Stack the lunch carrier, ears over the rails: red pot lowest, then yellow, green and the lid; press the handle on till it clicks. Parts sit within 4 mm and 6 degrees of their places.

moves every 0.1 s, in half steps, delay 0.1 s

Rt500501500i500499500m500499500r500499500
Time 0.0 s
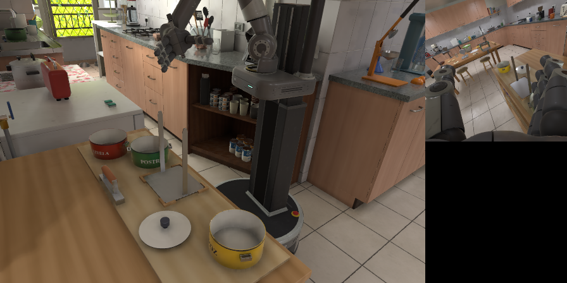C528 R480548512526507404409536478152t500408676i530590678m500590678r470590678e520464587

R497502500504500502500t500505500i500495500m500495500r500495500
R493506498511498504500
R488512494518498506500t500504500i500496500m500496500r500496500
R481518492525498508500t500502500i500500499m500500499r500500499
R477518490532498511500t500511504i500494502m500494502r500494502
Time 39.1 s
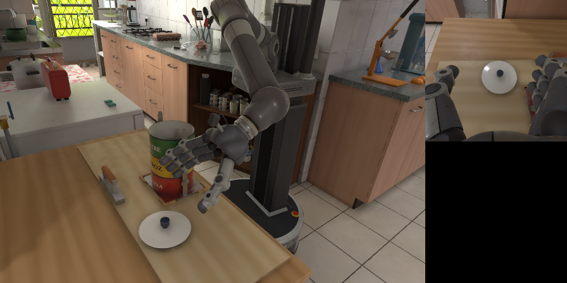C528 R488602391431558457446499584145t500415676i530583678m500583678r470583678e514513504

R454528501499482498500
R471518503499488498500
R487508503
hold
hold
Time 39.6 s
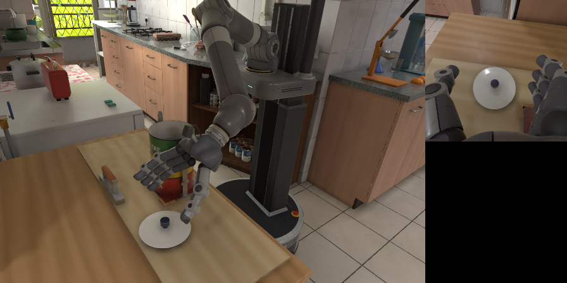C528 R477609390438558446434500575145t500415676i530583678m500583678r470583678e504516509

hold
Rt500499500i500506498m500501500r500506498
Rt500496501i500514495m500503501r500514495
Rt500494500i500529488m500506500r500530488
Rt500494500i500532484m500506500r500530486
Rt500496500i500524486r500524486
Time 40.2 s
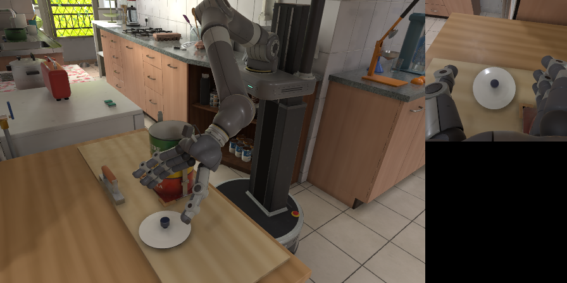C528 R477609390438557446434500575152t500411676i530596674m500587678r470597674e504516509

Rr500514490
Ri500508494r500509492
hold
Rt500504500i500504497m500496500
R500504500t500512500m500488500
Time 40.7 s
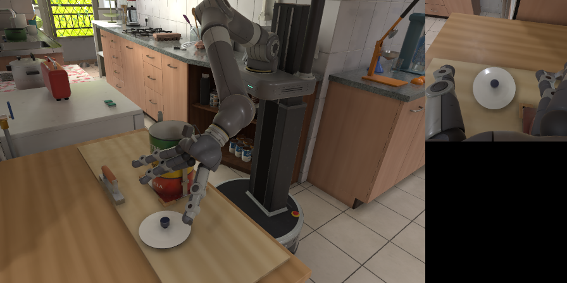C528 R477609390438557446434500575152t500407676i530624658m500591678r470623658e504516509

R500512500m500488500
R498516501t500510499m500488500r500501500
R498514501t500508499m500489500
R500512500t500508500m500488500
R500514500t500507500m500488500
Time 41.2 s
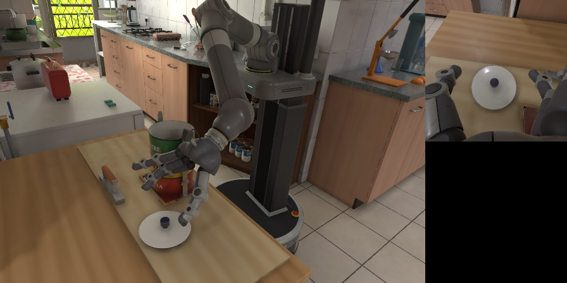C528 R477612390438557446434500575130t500421676i530625657m500574678r470626656e504518508

R500516500t500507500m500488500
R500516500t500507500m500488500
R500514500t500508500m500488500
R498514501t500508500m500488500
R498514501t500509500m500488500
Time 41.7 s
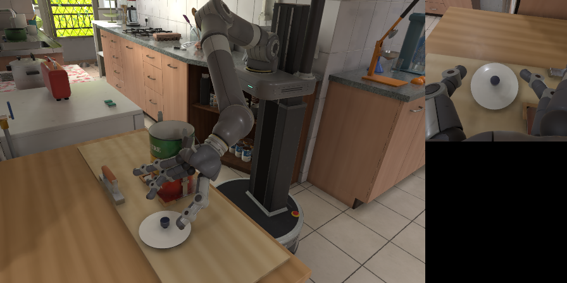C528 R477616390438558446434500575102t500431676i530625657m500556678r470625657e504521507

R498514501t500509500m500488500
R500516500t500510500m500488500
R500516500t500510500m500488500
R500514500t500510500m500495500
R501512502t500509500m500495500
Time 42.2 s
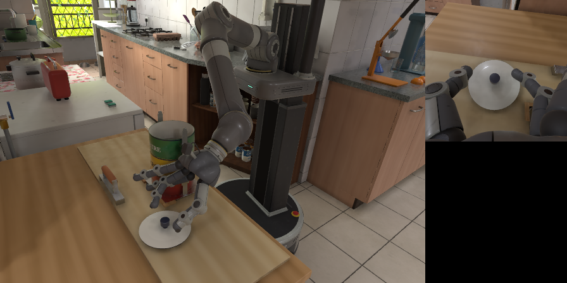C528 R477620390438558446434500575073t500443676i530625657m500539678r470625657e504523506

R501514502t500511500
R500516500t500512500
R500516500t500512500
R500514500t500503499i500499500m500494499
R500512500t500512497i500496503m500479494r500497503
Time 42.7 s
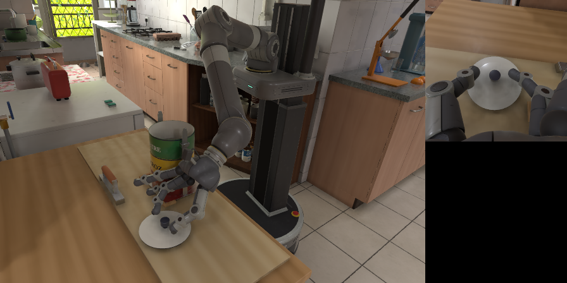C528 R477625390438558446434500575053t500458676i530625657m500534678r470625657e504526505

R500514500t500503499i500500499m500497499r500499500
Rt500503500i500502499m500506501
Rt500500501r500502498
hold
hold
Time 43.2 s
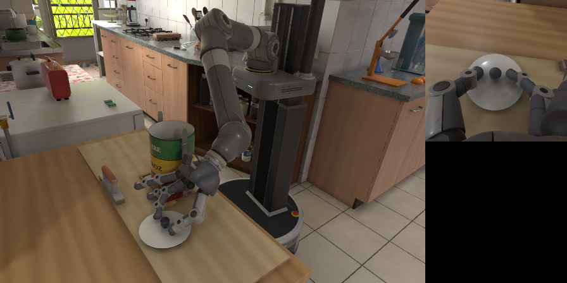C528 R477627390438557446434500575045t500463675i530626656m500531678r470624657e504528504

Rt500503500m500497500
R501500502t500511500m500488500
Rt500512500
R500500500t500512500m500488500
Rt500508500m500498500
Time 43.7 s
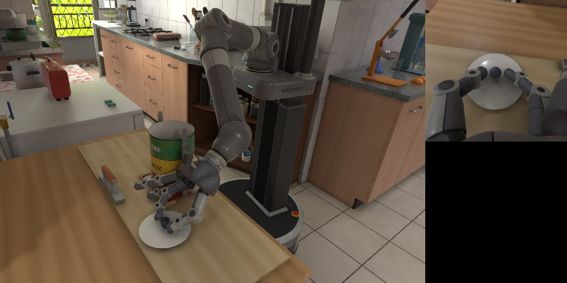C528 R477627390438557446434500575028t500473676i530624658m500524678r470625656e504528504

Rt500504499i500499500m500492498r500498502
R498500501t500509496i500496503m500484493r500493506
R498498501t500515493i500493506m500473488
R500482500t500516493i500493506m500474488r500493506
R500462500t500517494i500494504m500474489r500492506e496478511
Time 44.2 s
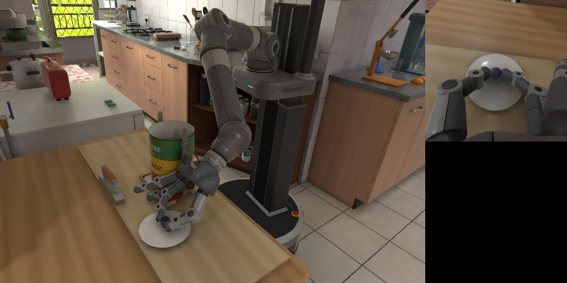C528 R477627390438558446434500575017t500478675i530616665m500519677r470619661e504528504

R499438498i500494504r500492506e496468514
R496420495r500492506
R495408494500502500500i500493504r500492505
R491402495i500493504r500492505
R489400499500502500500i500493504
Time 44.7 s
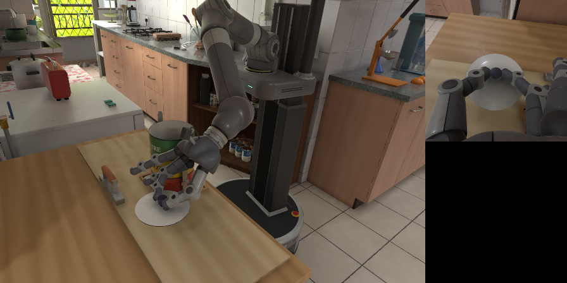C528 R476607389438557447435500576017t500478675i530607670m500518677r470608670e505517508

R488400507i500493504r500493504e501448530
R486404521500502500500e497446538
R484408534e498440545
R486416550e498434555
R487424564i500498501r500498501e500430567
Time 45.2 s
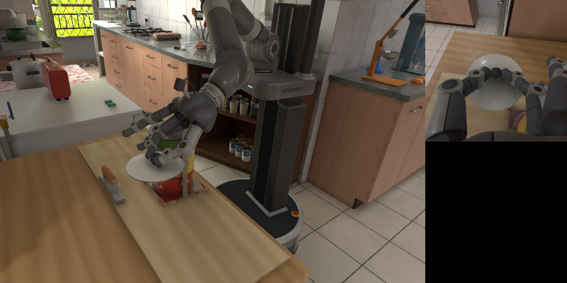C528 R472580394437557447436500577017t500478675i530599675m500518677r470600674e505501518

R493438577e505430573
R495452586e510430577
R500466592500498500500e514434578
R502478596e521438578
R505492599e528444573
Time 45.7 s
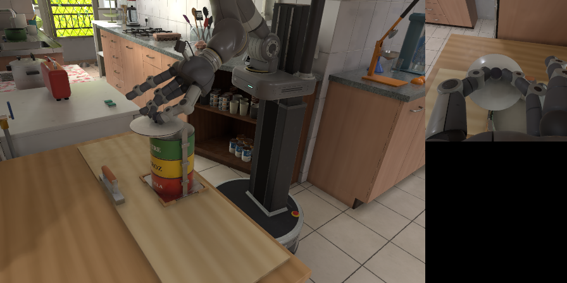C528 R471566417438557446435500576017t500478675i530598675m500518677r470599675e507482539

R509502598503500500500e532450569
R512508588
R510514577502500499500
R510514554
R506510533
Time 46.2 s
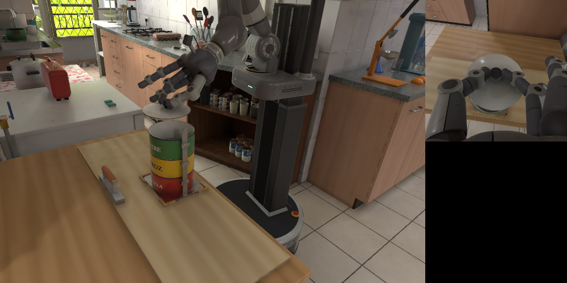C528 R474567441438557446434500575017t500478675i530598675m500519677r470599675e516469556

R503506516
hold
hold
hold
R505500491
R511502481
